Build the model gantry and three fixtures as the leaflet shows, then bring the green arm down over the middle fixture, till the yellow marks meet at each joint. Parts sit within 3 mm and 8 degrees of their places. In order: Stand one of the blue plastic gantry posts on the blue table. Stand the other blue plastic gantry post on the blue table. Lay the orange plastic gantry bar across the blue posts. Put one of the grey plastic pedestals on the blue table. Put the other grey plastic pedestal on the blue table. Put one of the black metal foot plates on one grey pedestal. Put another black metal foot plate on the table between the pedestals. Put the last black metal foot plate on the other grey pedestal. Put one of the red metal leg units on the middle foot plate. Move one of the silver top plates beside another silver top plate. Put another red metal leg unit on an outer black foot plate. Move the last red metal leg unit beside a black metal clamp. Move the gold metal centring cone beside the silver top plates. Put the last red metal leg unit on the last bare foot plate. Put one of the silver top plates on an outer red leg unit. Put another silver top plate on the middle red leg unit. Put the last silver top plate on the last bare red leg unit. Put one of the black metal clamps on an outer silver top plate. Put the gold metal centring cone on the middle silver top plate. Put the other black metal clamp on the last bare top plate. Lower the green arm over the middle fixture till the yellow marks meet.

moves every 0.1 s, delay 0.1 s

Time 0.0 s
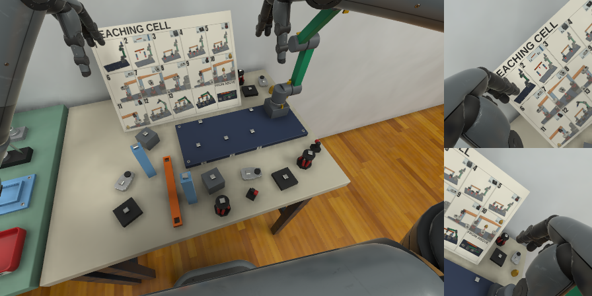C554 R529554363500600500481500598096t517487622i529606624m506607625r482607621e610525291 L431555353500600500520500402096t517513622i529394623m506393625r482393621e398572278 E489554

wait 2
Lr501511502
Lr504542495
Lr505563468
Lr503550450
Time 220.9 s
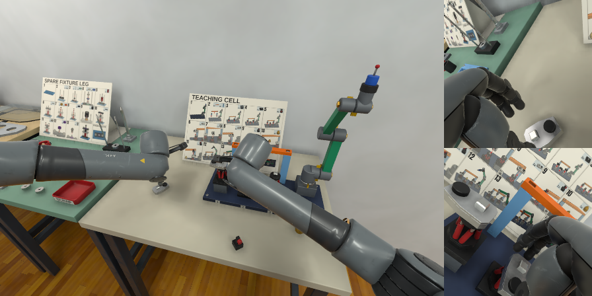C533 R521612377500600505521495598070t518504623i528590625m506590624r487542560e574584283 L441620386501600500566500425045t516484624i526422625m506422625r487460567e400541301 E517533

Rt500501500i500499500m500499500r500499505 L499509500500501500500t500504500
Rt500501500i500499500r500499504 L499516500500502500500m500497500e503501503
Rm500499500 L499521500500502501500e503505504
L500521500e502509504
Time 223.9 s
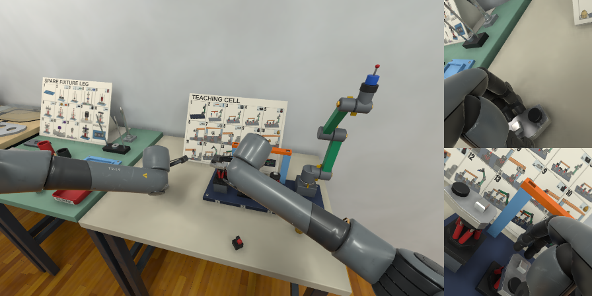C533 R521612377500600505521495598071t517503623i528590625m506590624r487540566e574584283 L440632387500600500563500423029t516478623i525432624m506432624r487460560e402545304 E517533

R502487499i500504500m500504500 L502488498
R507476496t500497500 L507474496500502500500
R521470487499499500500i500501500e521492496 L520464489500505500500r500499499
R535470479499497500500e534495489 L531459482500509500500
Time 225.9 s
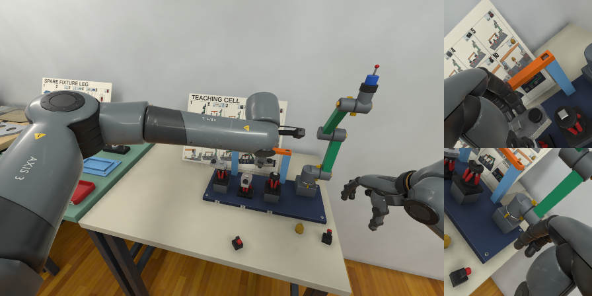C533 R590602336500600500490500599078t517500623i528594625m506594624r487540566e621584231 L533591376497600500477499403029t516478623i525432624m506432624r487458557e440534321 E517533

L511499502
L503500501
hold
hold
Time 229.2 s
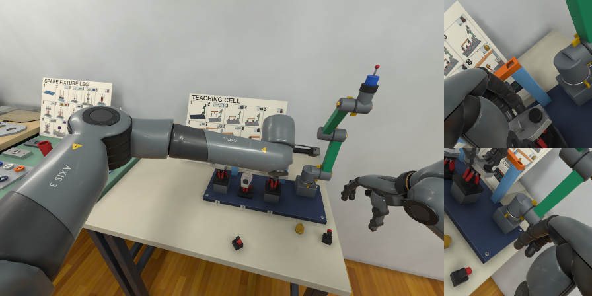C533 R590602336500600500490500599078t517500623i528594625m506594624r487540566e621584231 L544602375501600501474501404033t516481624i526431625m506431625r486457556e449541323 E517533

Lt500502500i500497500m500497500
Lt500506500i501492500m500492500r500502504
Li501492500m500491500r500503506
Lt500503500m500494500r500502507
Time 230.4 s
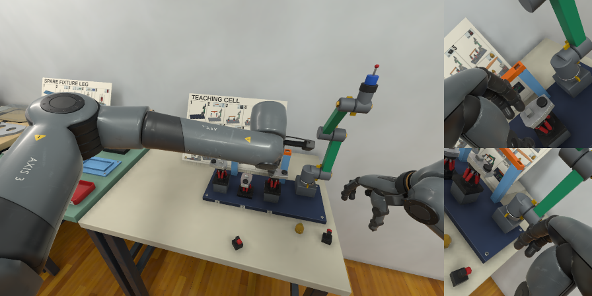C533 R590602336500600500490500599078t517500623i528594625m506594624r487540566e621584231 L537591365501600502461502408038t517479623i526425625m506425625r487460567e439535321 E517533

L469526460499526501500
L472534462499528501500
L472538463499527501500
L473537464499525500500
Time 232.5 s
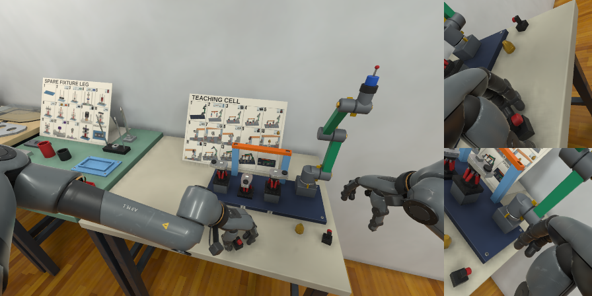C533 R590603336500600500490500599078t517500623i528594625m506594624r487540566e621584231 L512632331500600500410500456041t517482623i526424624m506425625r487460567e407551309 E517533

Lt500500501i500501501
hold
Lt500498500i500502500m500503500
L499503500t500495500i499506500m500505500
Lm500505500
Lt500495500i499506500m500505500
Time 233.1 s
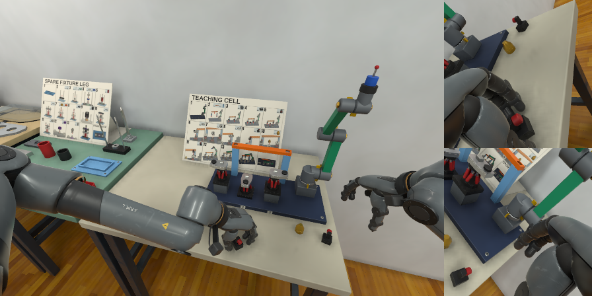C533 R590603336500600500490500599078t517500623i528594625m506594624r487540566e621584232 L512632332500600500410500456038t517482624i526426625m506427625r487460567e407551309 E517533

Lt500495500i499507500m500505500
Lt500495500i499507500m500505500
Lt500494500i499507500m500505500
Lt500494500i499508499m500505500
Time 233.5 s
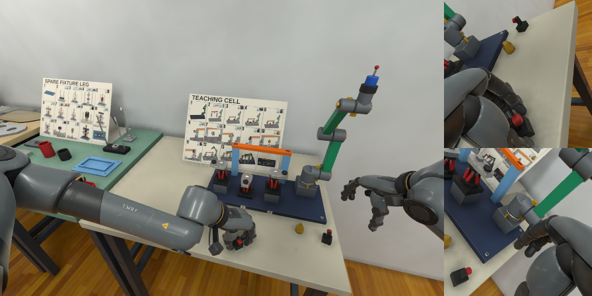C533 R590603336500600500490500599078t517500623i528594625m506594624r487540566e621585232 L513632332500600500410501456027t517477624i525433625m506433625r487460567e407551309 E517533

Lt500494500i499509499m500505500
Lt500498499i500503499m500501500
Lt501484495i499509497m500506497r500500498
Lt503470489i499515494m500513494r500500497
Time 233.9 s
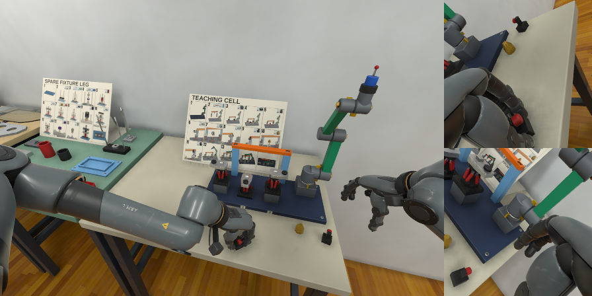C533 R590603336500600500490500599078t517500623i528594625m506594624r487540566e621584232 L513632332500600500410500456020t517474624i525437626m506437625r487460567e407551309 E517533

Lt505461483i498520492m500517491r500500497
Lr500500497
Li498521492m500518492r500500497
Lr500500497
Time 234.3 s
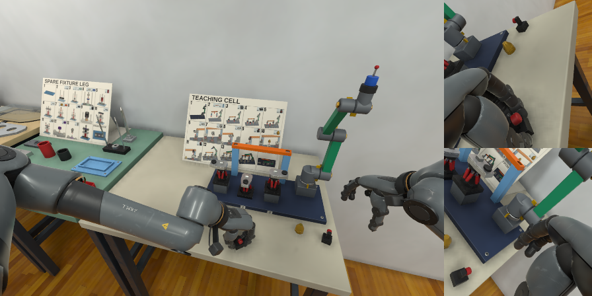C533 R590603336500600500490500599078t517500623i528594625m506594624r487540566e621584232 L513632332501600500410501456017t516472623i525438625m506438624r487460563e407551309 E517533

Lr500500497
L498501500
L498491501m500518491r500499497
L498478504500497501500
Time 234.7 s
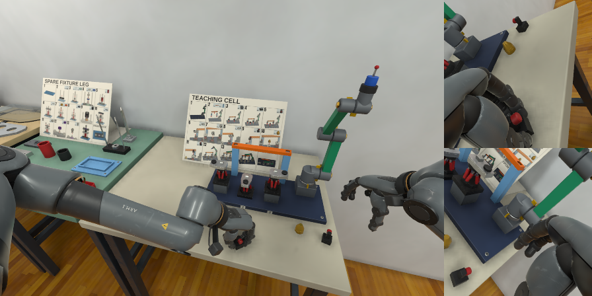C533 R590603336500600500490500599078t517500623i528594625m506594624r487540566e621584232 L512632331501600500410501456017t516471623i525438625m506437625r487460560e406551309 E517533

L496465515500492500500
L493460527500486500500r500499499e496475494
L490461540499481500500e500477496
L489465548499477500500e503483499
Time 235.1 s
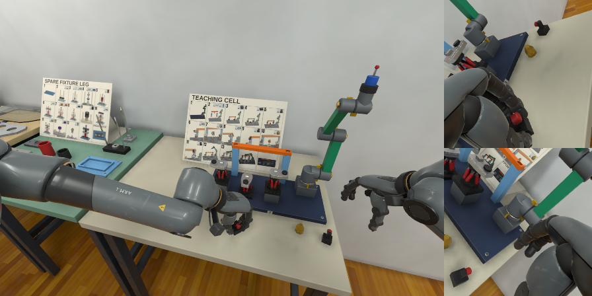C533 R590602336500600500490500599078t517500623i528594625m506594624r487540566e621584232 L510619338500600500416500446017t516471623i525438625m506437625r487459557e405543307 E517533

L488467551500474500500
L487467551500473500500
L488467551500473500500
L488467550500475501500
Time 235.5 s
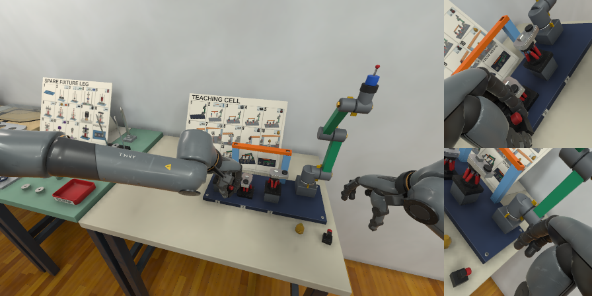C533 R590602336500600500490500599078t517500623i528594625m506594624r487540566e621584231 L505604360501600499442500419017t516471623i525438625m506437625r487458557e407537307 E517533

L489470547500479501500
L490473542501483500500e514491507
L492479532501488500500
L494485521501493500500
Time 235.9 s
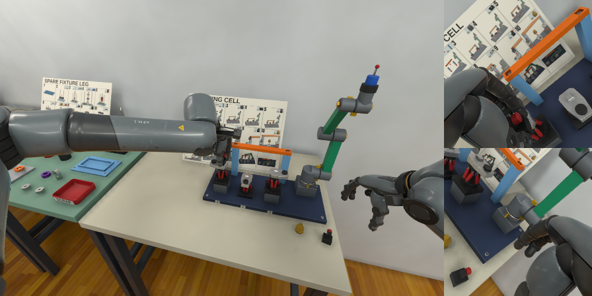C533 R590602336500600500490500599078t517500623i528594625m506594624r487540566e621584231 L500591380501600499471499404017t516471623i525438625m506437625r487458557e413534310 E517533

L497493511
hold
L500500500
hold
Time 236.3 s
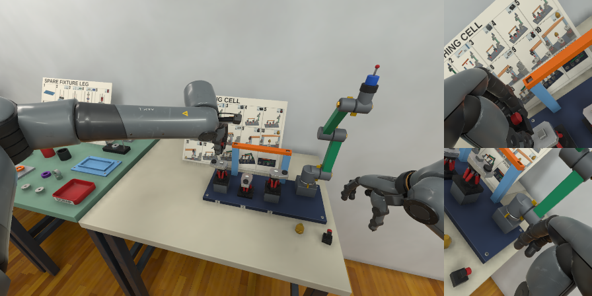C533 R590602336500600500490500599078t517500623i528594625m506594624r487540566e621584231 L499587386501600500477500403017t516471623i525438625m506437625r487458557e415533311 E517533

L500501499
L503509499500499500500
L505517499500499499500
L505521500t507464484m500519490r500499499
L503519500
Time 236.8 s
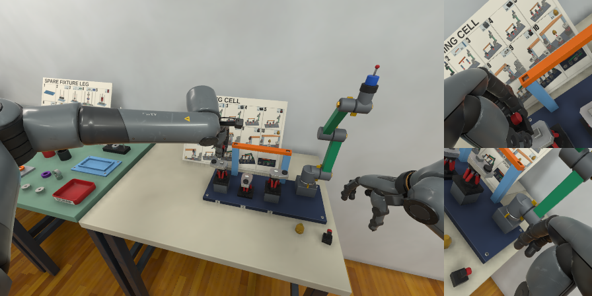C533 R590602336500600500490500599078t517500623i528594625m506594624r487540566e621584232 L500591386502600500478500403017t516471623i525438625m506437625r487458557e416534312 E517533

L501513499
L500507499
L500504500
L500504500
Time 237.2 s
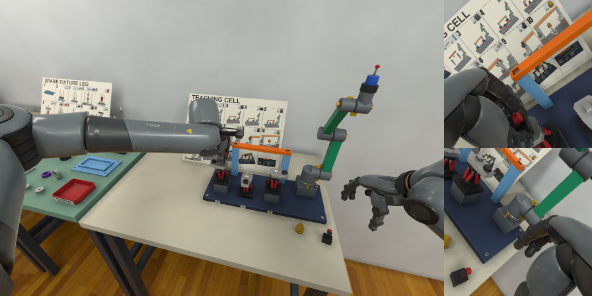C533 R590602336500600500490500599078t517500623i528594625m506594624r487540566e621584231 L501597385502600500478500403017t518472623i525438625m506438624r486457556e416537313 E517533

Li498522491m500517492
hold
hold
hold
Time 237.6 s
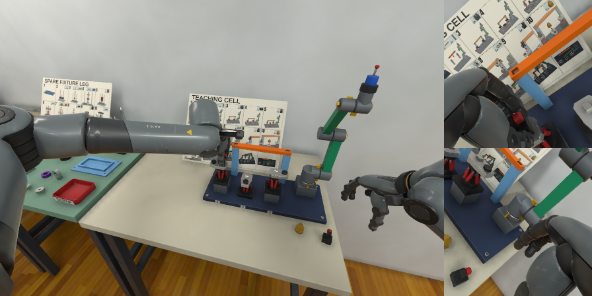C533 R590602336500600500490500599078t517500623i528594625m506594624r487540566e621584231 L501598386502600500478500403017t518472623i525438625m506438624r486457556e416537313 E517533

L500501500
L500503500
L500504500
L500503500t504463484
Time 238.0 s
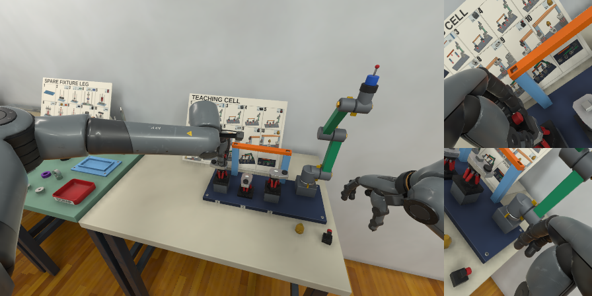C533 R590602336500600500490500599078t517500623i528594625m506594624r487540566e621584232 L501599386502600500478500403017t518472623i525438625m506438624r486457556e416538313 E517533

L500503499
hold
hold
L499502500t503471489i499517494m500513494
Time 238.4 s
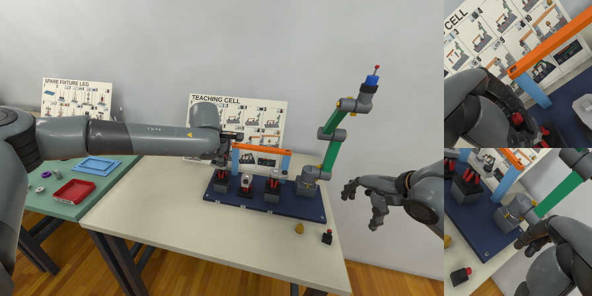C533 R590602336500600500490500599078t517500623i528594625m506594624r487540566e621584232 L501599386502600500478501403017t517472623i525438625m506438624r486457556e416538313 E517533

Lt501490497i500506498m500505498
Lt500501500i500499500m500499500
Lt500501500m500499500
Lt500501500i500498500m500498500
Lt500501500i500498500m500498500
Lt500504500i501493500m500494501r500501502
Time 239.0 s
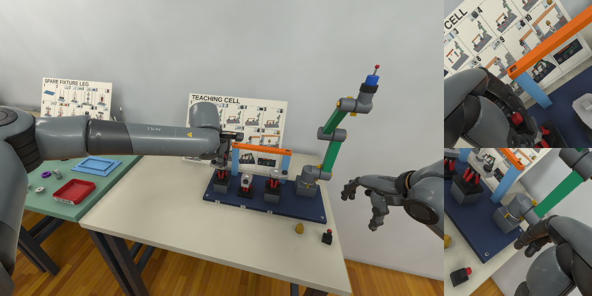C533 R590602336500600500490500599078t517500623i528594625m506594624r487540566e621584232 L501599386502600500478501403022t517475624i525435625m506436624r486457556e416538313 E517533

Lt500508500i501490500m500489501r500501505
L500500500t500505500i501493499m500487501r500501505
Lt500502500m500488500r500501505
Lt500499500m500494501r500501505
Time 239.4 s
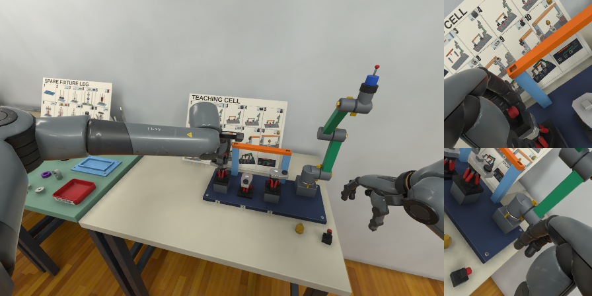C533 R590602336500600500490500599078t517500623i528594625m506594624r487540566e621584232 L501599386502600500478500403038t517481624i526426625m506425624r487458561e416538313 E517533

L500500500i500501500m500502500r500501505
R502500499 L500497499t500502500i500498500m500502500
R511500496500502500500 L501487499m500502500
R523500493500503500500 L504476497e501488498
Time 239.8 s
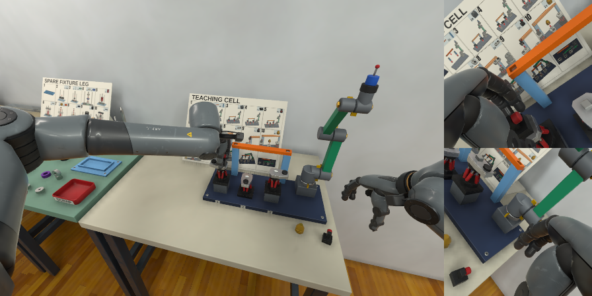C533 R591602336500600500490500600078t517500623i528594625m506594624r487540566e621584231 L501599385502600500478500403039t517481624i526426624m506424624r487459566e416538313 E517533

R533500490500505500500 L517474487500504500500e506487500
R537500489500506500500 L532481477500509500500e510491503
R532500490500505500500 L544495470500516500500e515498507
R524500494500503500500 L549507467500521501500e518501509
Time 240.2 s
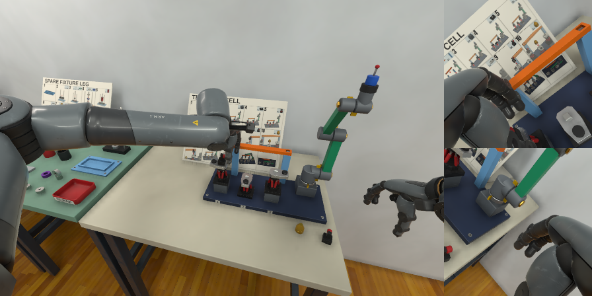C533 R605602332500600500498500600078t517500623i528594625m506594624r487540566e623583225 L510589379502600500469501405041t517482623i526424624m506424625r487459566e418534314 E517533

R512501497 L550514465500525501500
L549515465500527500500
L549518465500529500500
L548522467500529500500e526510510
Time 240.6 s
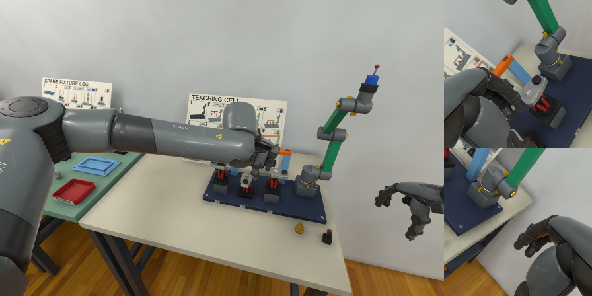C533 R609603330500600500499500600078t517500623i528594625m506594624r487540566e623582221 L532595364500600499435500424041t517482623i526424624m506424625r487459567e427536318 E517533

L545529469500528499500e530514510
R501500500 L541536472500526499500e530519509
L535539475500522499500e529519507
L530537479500517499500e528520505
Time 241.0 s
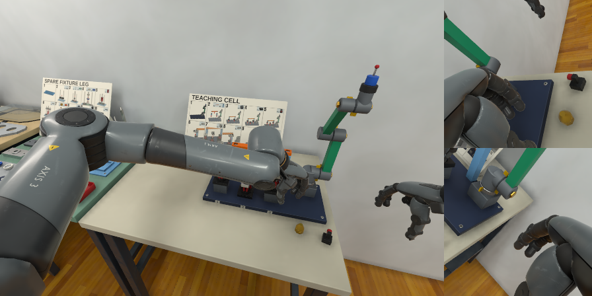C533 R609603330500600500499500600078t517500623i528594625m506594624r487540566e623582221 L551609350500600499410500456041t517482623i526424624m506424625r487459567e440542322 E517533

L522529485501511500500
L515520490501507500500
L507509495
L502503498
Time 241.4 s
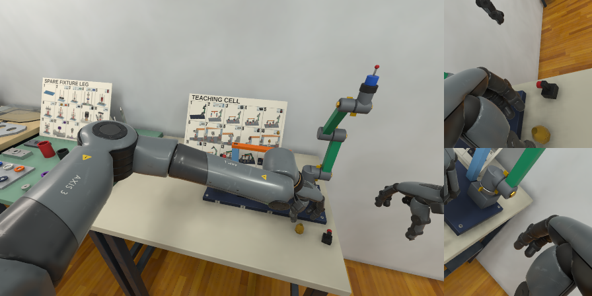C533 R609603330500600500499500600078t517500623i528594625m506594624r487540566e623582221 L560620344499600500404500471041t517482623i526424624m506424625r487459567e449548324 E517533

hold
hold
L500508499
L500516497500499500500
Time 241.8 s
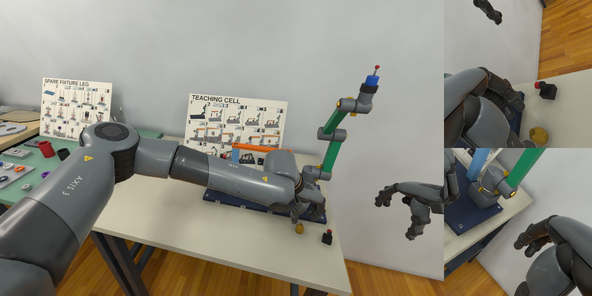C533 R609603330500600500499500600078t517500623i528594625m506594624r487540566e624582221 L560621344500600500404500470041t517482623i526424624m506424625r487459567e450549324 E517533

L500521498500498500500
L500523499
L499520500
L499515500
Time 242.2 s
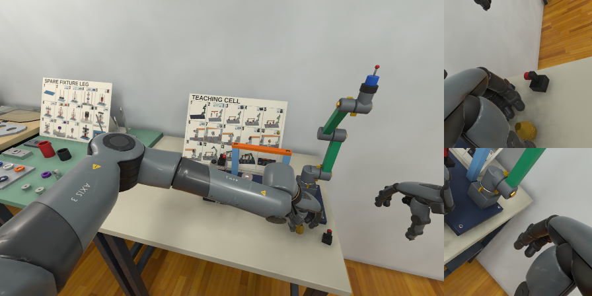C533 R609603330500600500499500600078t517500623i528594625m506594624r487540566e624582221 L560630343500600500405500469041t517482623i526424624m506424625r487459567e451555324 E517533

L500507500
hold
Lt500499500
hold
Lt500497500i500502500m500503500
Lt500491500i499507500m500508500
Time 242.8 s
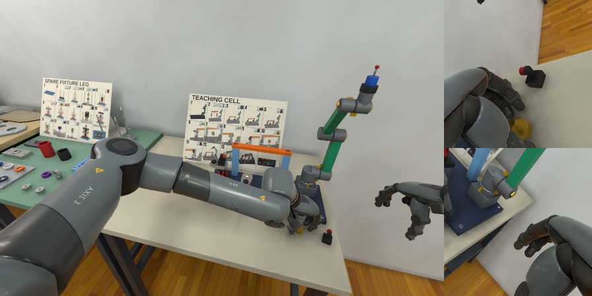C533 R609603330500600500499500600078t517500623i528594625m506594624r487540566e624582221 L560632343500600501405500469041t517483623i526424624m506425625r487459567e451557324 E517533

Lt500488500i499511500m500512500
Lt500488500i499511500m500507500
Lt500495500i500504500m500505500
Lt500496500i500503500m500503500
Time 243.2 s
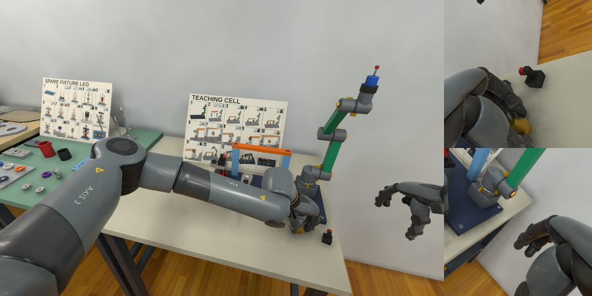C533 R609603330500600500499500600078t517500623i528594625m506594624r487540566e624582221 L560632343500600501405500469021t516474624i525436624m506435625r487459567e451557324 E517533

Lt501494498i500503499m500503499
Lt502480493i499509497m500509496r500500498
Lt504468487i499515495m500514493r500500497
L500502500
Li499515494m500515493r500500497
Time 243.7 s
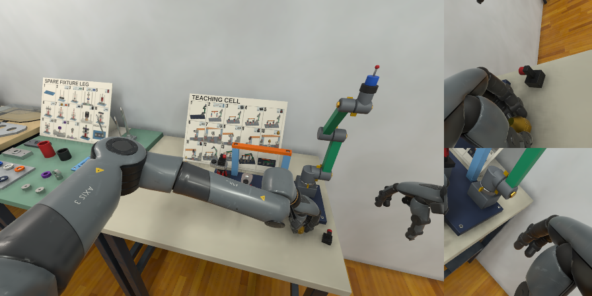C533 R609603330500600500499500600078t517500623i528594625m506594624r487540566e624582221 L560632343500600501405500469015t517470623i525438624m506437624r487459565e451557324 E517533

Li499515495r500500497
Lt503474490i499514495m500514494r500500497
L499500500t503477492i499512496m500512495r500500497
L499490501t502479493i499511496m500511495
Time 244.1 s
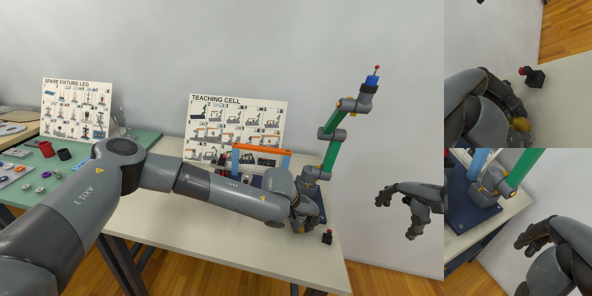C533 R609603330500600500499500600078t517500623i528594625m506594624r487540566e624582221 L560632343500600501405500469015t517470623i525438624m506437624r487459561e451557324 E517533

L496478502499501500500t502481494i499510497m500510496r500499497e495482501
Re500501499 L485467507500505499500t502483494i499509497m500509496e485473500
L472464513500509500500t502483495
L461467520500513500500t502484495r500499499
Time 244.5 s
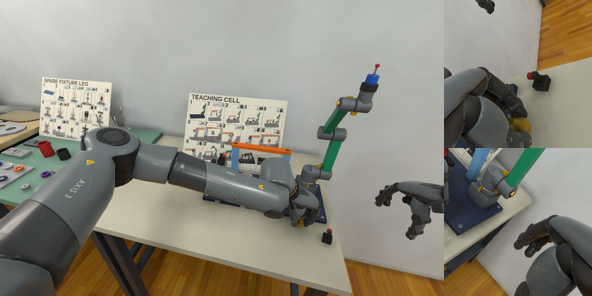C533 R609602330500600500499500600078t517500623i528594625m506594624r487540566e623582221 L557624345500600500404500472016t516470623i525438624m506437624r487459558e447550324 E517533

L454473524499515500500t502482494i499510497
L451475526499517500500
L452475528499518500500t503480494m500510496
L458475534499518500500t503479493i499511496
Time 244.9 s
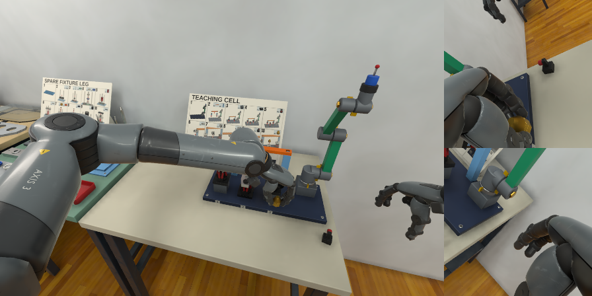C533 R609602330500600500499500600078t517500623i528594625m506594624r487540566e624582221 L539612355501600500400501492016t516470623i525438624m506437624r486458557e433544321 E517533

L466475541499517500500
L477478545499514500500
L487481543499511500500e530501507
L493487534500508500500t502480494
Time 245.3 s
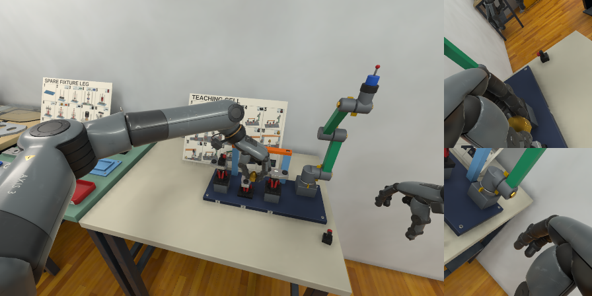C533 R609602330500600500499500600078t517500623i528594625m506594624r487540566e624582221 L524602371501600499401501516015t517470623i525438624m506437624r486458557e433547321 E517533

L496490523500505500500
L498495511
L499498504
Lt502482494i499509497m500509496
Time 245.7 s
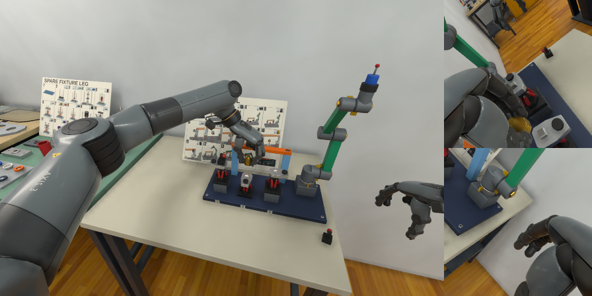C533 R609602330500600500499500600078t517500623i528594625m506594624r487540566e623582221 L522597382501600498403502524015t516470623i525438624m506438624r486458557e443547323 E517533

hold
L500500499501500500500t502483495
L500505497
L499511495501500499500
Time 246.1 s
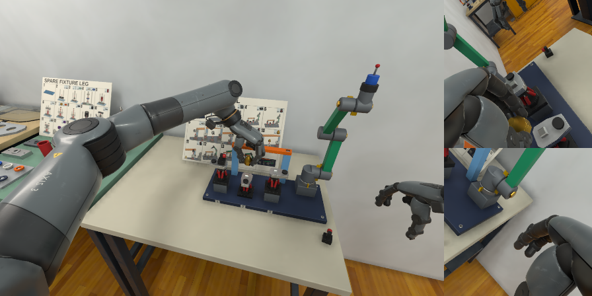C533 R609602330500600500499500600078t517500623i528594625m506594624r487540566e624582221 L522597382501600499403501524016t516470623i525438624m506437624r486458557e442547323 E517533

L498514495
L499515495500500498500
L500514496
L499512498
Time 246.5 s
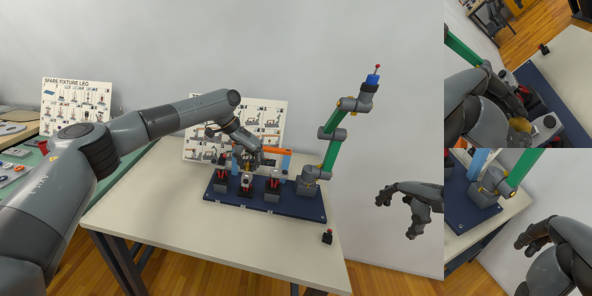C533 R609602330500600500499500600078t517500623i528594625m506594624r487540566e624582221 L521603380503600500403503524016t516470623i525438624m506438624r486458557e439549323 E517533

L500508499
L500505499
L500503500
L500503500
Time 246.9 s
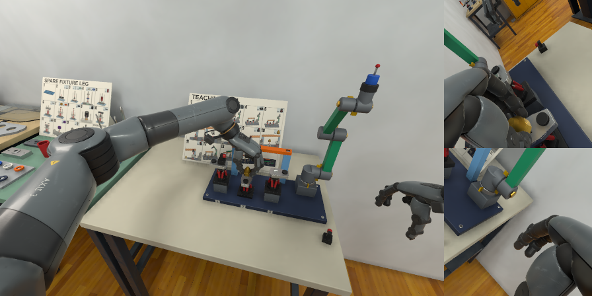C533 R609602330500600500499500600078t517500623i528594625m506594624r487540566e624582221 L521607379503600500403503524016t516470623i525438624m506438624r486458557e439551323 E517533

hold
hold
L499499500
L499495500500498500500
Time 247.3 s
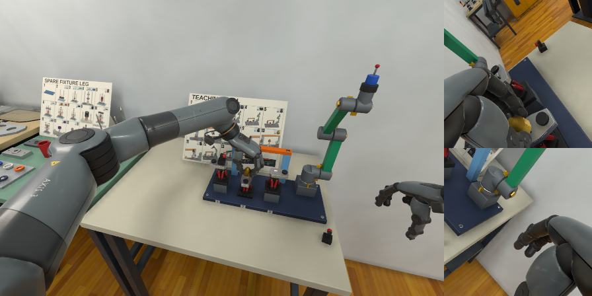C533 R609602330500600500499500600078t517500623i528594625m506594624r487540566e624582221 L521607380503600500403503524016t516470623i525438624m506438624r486458557e439552323 E517533

L500495499500489500500e487490497
L500497499500480500500
L500499499500475500500
L500500499500473501500
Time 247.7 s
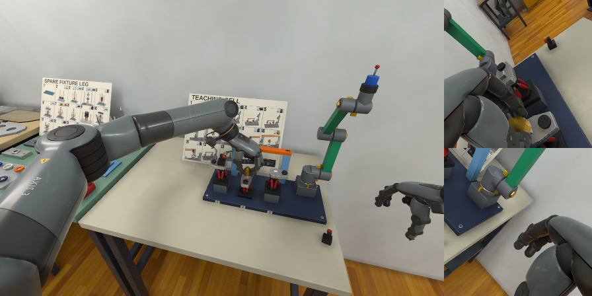C533 R609603330500600500499500600078t517500623i528594625m506594624r487540566e623582221 L521607379503600500400503508016t516471623i525438624m506438624r486458557e434549321 E517533

L500500499500474501500
L500500499500474500500
L500500499501474499500e492481495
L500500499501475499500
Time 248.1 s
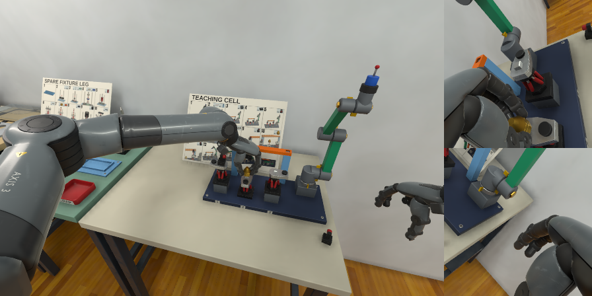C533 R609603330500600500499500600078t517500623i528594625m506594624r487540566e623582221 L521607379502600501405502469016t516471623i525438624m506438624r486458557e427543319 E517533

L500501499500485500500
L501503500
L501504500500499500500
L500504500
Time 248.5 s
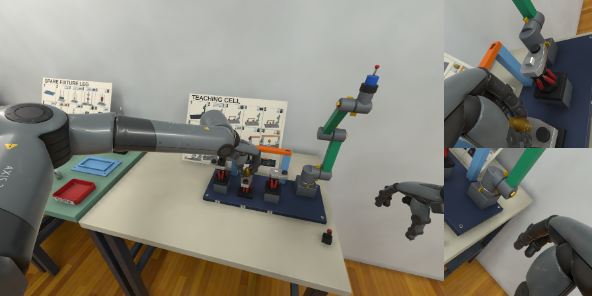C533 R609602330500600500499500600078t517500623i528594625m506594624r487540566e623582221 L521607379502600502414503449016t516471623i525438624m506438624r486458557e426538318 E517533

hold
hold
hold
L500502500
